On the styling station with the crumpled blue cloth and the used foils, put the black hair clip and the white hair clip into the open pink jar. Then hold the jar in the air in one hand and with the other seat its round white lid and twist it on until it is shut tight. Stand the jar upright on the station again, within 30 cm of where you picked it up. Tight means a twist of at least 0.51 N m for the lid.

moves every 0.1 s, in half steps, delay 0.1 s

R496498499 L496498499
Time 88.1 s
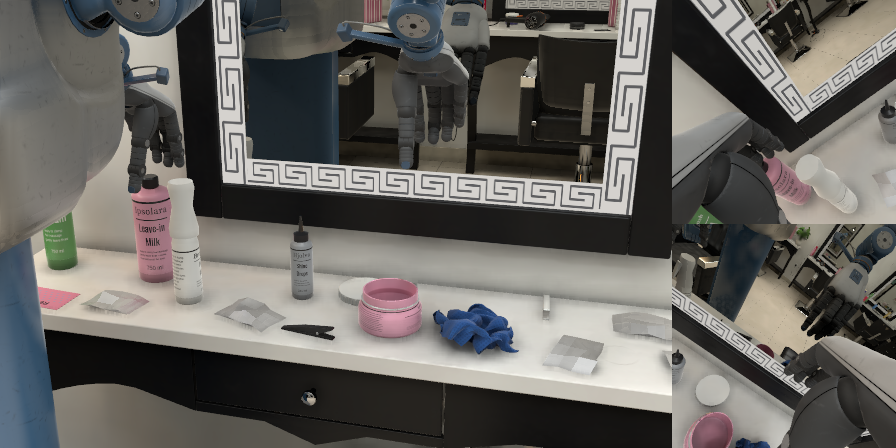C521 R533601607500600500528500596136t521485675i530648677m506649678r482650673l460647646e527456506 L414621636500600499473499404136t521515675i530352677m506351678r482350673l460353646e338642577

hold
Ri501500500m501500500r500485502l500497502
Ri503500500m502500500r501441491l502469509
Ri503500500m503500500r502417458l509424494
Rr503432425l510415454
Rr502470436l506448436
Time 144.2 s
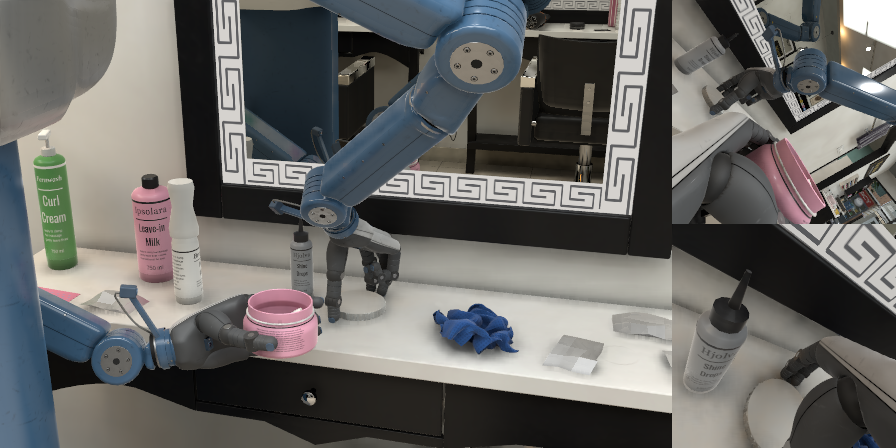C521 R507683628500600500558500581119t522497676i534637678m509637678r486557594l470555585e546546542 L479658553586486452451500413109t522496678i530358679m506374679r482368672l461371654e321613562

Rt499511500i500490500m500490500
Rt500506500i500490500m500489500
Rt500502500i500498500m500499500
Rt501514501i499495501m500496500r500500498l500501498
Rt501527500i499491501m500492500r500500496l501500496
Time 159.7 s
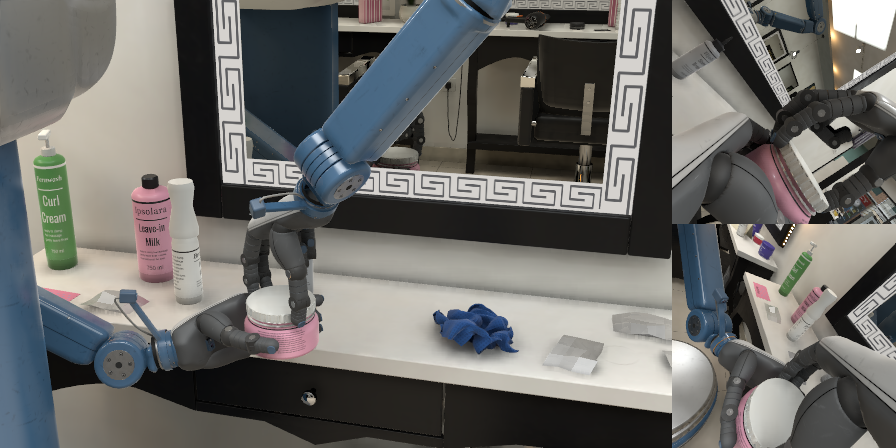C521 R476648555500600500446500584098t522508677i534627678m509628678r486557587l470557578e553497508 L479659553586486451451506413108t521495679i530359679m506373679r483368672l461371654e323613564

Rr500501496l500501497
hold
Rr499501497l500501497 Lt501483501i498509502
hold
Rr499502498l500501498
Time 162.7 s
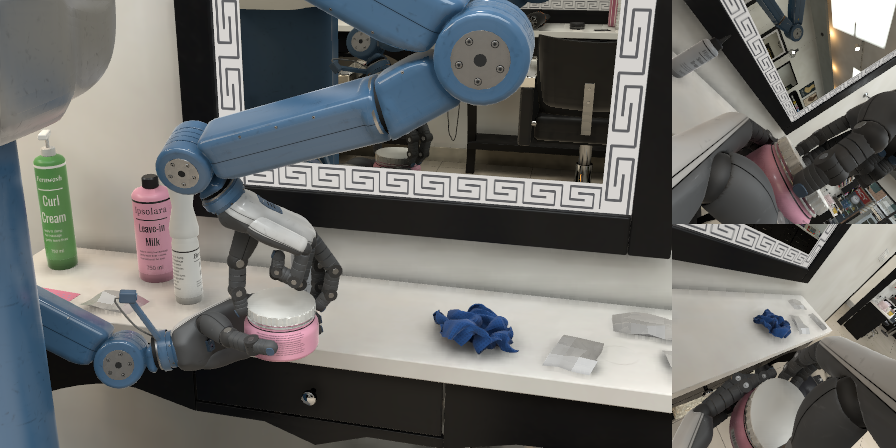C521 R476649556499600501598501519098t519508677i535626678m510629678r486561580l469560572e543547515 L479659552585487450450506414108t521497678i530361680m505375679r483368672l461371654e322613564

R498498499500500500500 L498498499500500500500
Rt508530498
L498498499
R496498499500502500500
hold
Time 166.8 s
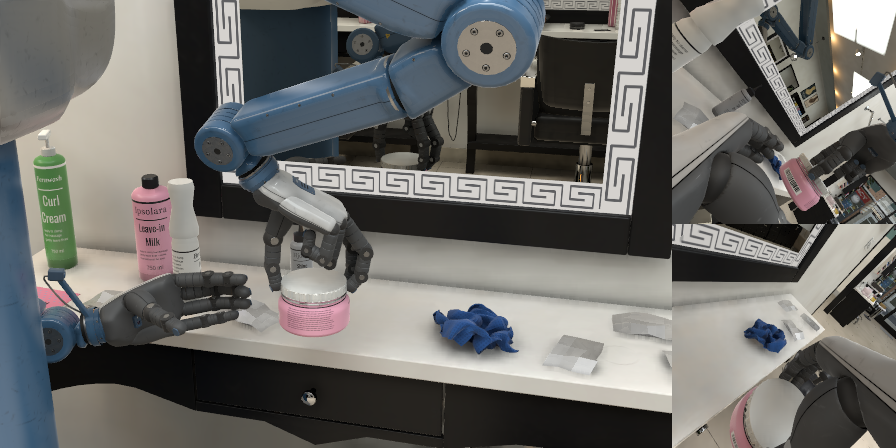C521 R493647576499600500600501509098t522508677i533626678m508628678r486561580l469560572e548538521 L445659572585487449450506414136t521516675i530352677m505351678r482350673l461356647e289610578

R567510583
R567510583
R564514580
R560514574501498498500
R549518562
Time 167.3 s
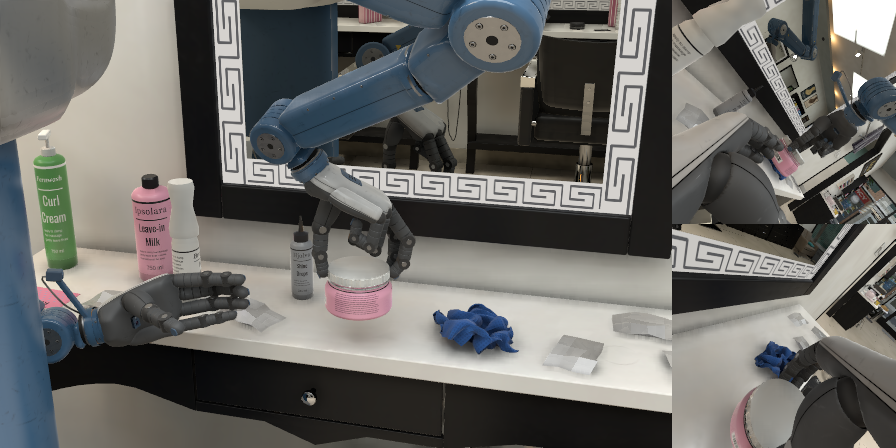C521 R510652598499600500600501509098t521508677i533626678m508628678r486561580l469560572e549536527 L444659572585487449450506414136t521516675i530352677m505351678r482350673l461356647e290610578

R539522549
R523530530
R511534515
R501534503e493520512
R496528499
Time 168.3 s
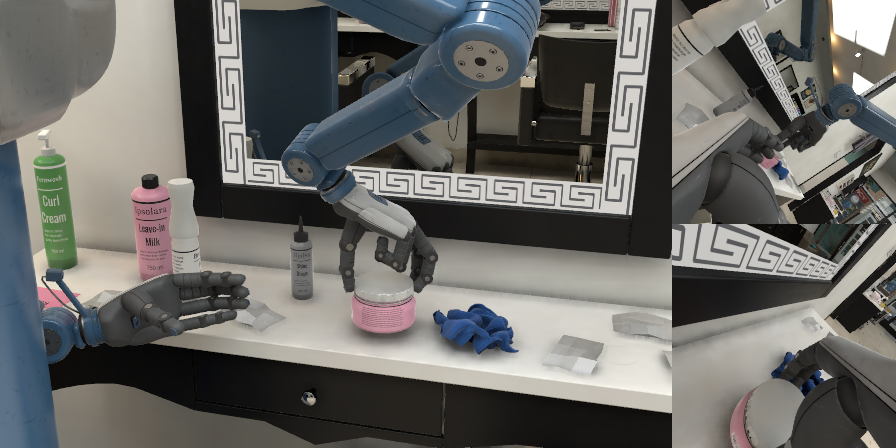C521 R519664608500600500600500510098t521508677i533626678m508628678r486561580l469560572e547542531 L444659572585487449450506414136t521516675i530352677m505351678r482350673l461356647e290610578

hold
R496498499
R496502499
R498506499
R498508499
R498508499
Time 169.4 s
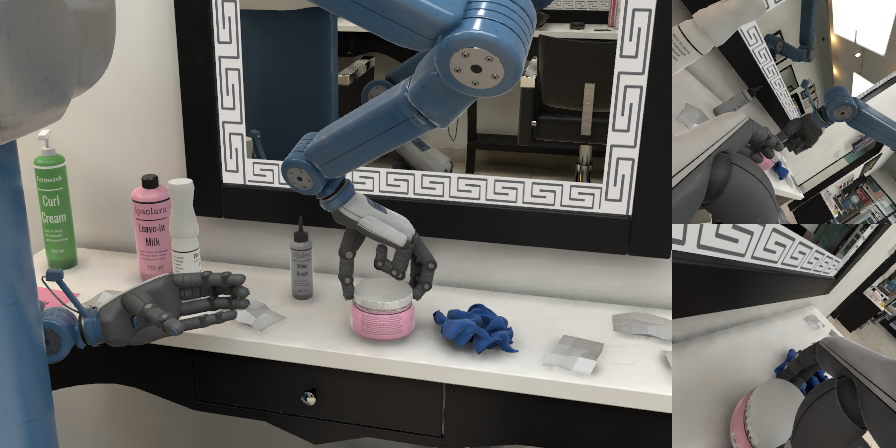C521 R519668608500600500600500510098t521508677i533626678m508628678r486561580l469560572e546545532 L444659572585487449450506414136t521516675i530352677m505351678r482350673l461356647e290610578

R499508497
R498496499
hold
R498498499
hold
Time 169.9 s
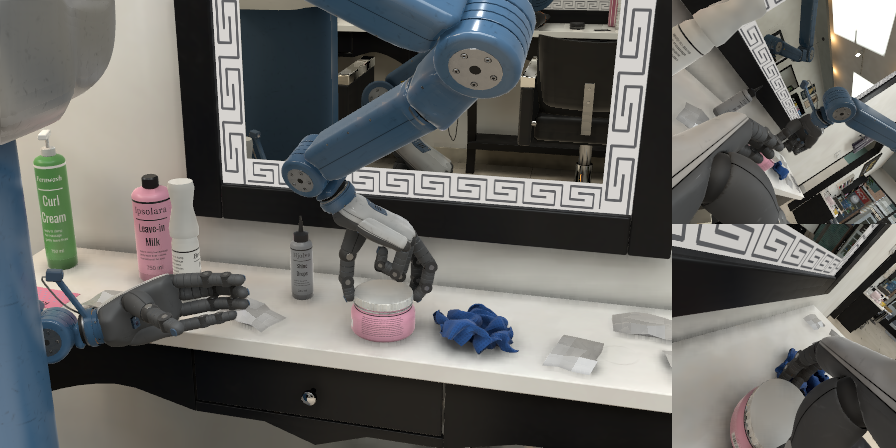C521 R519669608500600500600500510098t521508677i533626678m508628678r486561580l469560572e546545532 L444659572585487449450506414136t521516675i530352677m505351678r482350673l461356647e290610578

Rt502530498m501485499
hold
Rt502527498i499486500m501487499
Rt501512500i499494500m500494500
Rt499500500i499500500m499500500
Rt499500500i500501500m499501500
Rt499500500m500501500
Rt500500501i500501500m500501500
Rt500499500i500502500m500502500
Rt500494500i500506500m500506500r500499502l500499502
Rt500493500i500506500r500500505l500500504
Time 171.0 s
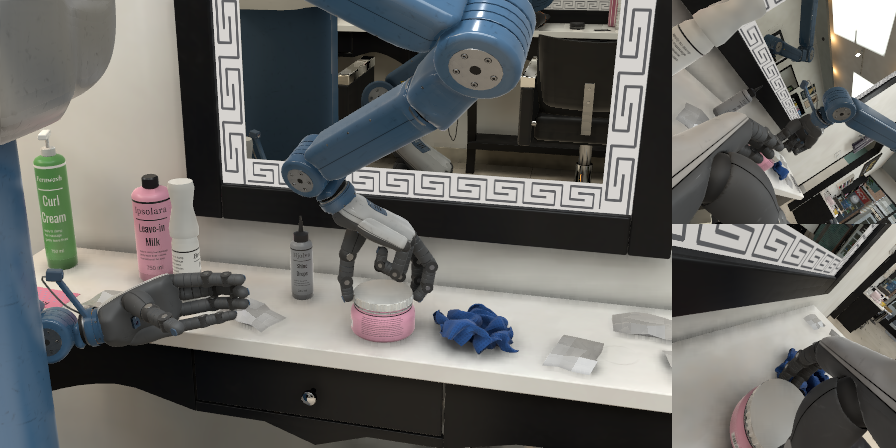C521 R519669608500600500600500510107t521504677i534631678m508632678r486561580l468560573e546545532 L444659572585487449450506414136t521516675i530352677m505351678r482350673l461356647e290610578

Ri500503500m501502500r500497508l501498505
Ri500501500m501500500r500499504l502497508
R498488499t501496500i500504500m501504500r500496506l501498505
R498476499t501495500i500506500m500505500r500497505
R497460497l500500502
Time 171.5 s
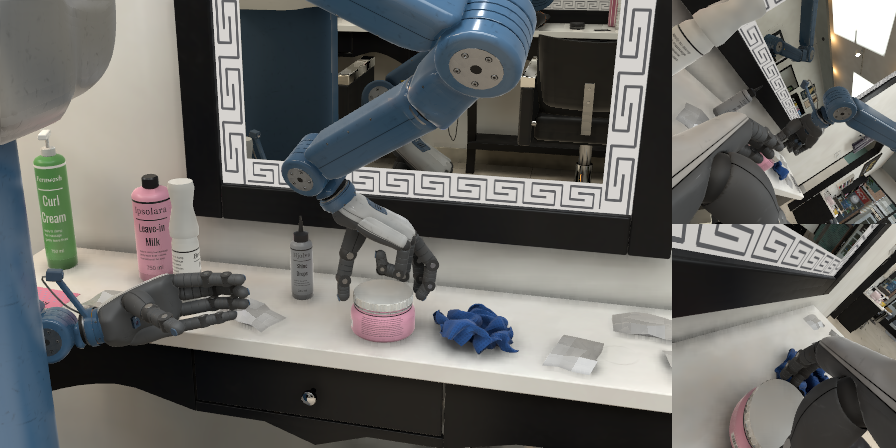C521 R519668608500600500600500510120t521496677i534637678m509637678r486557589l469557581e546545531 L444659572585487449450506414136t521516675i530352677m505351678r482350673l461356647e290610578

R496450494r500500503l500500502
R494440487r500501502
R491432477r500501502l501499501
R487426465l501499501
R485422454l501499501
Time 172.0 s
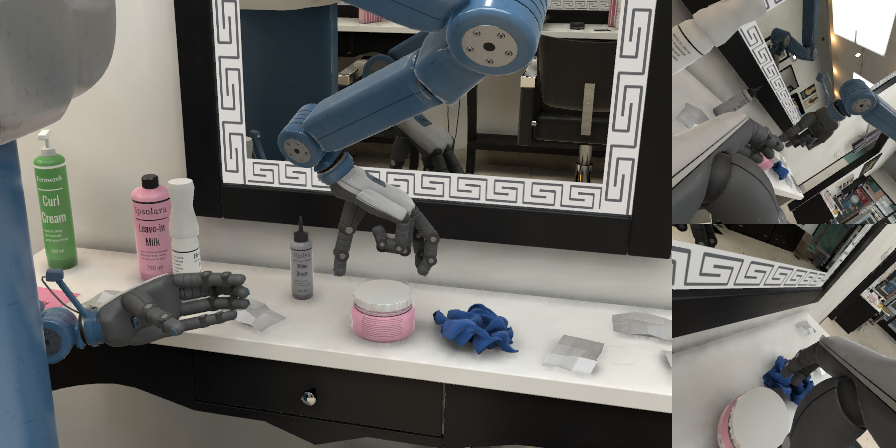C521 R517651603500600500600500510126t522493677i534640678m509640678r486557594l470556584e550534526 L444659572585486449450506414136t521516675i530352677m505351678r482350673l461356647e290610578

R484426451
R485436456
R489452466
R492468476
R494484487
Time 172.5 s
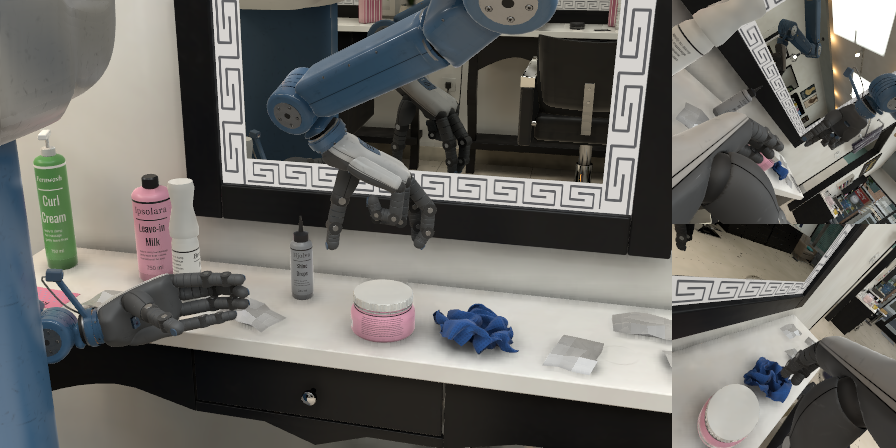C521 R515637594500600501600500510126t522493677i534640678m509640678r486557594l470555584e553522520 L444659572585486449450506414136t521516675i530352677m505351678r482350673l461356647e290610578

R496494494
hold
hold
hold
hold
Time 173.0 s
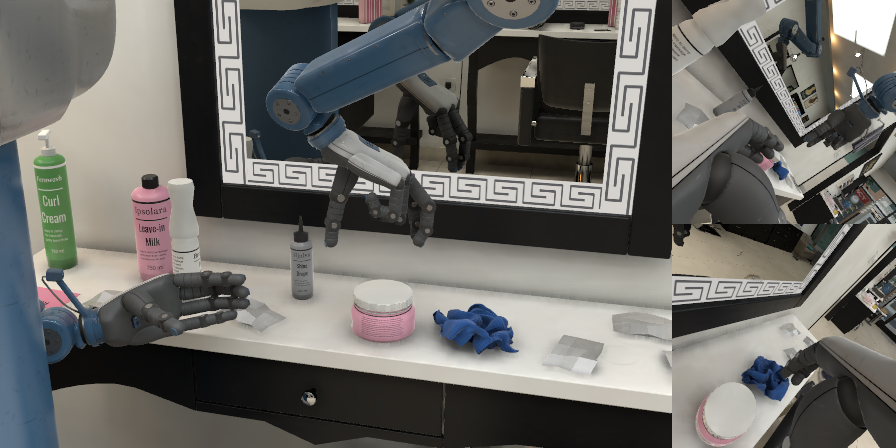C521 R515636593500600500600500509126t522493677i534640678m509640678r486557594l470555584e553522520 L444659572585487449450506414136t521516675i530352677m505351678r482350673l461356647e290610578

hold
hold
hold
hold
hold
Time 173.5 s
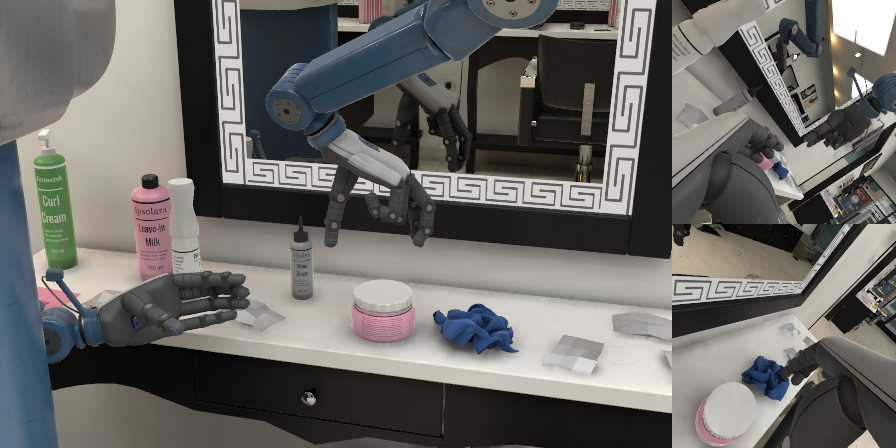C521 R515636593500600500600500509126t522493677i534640678m509640678r486557594l470555584e553522520 L444659572585487449450506414136t521516675i530352677m505351678r482350673l461356647e290610578

done
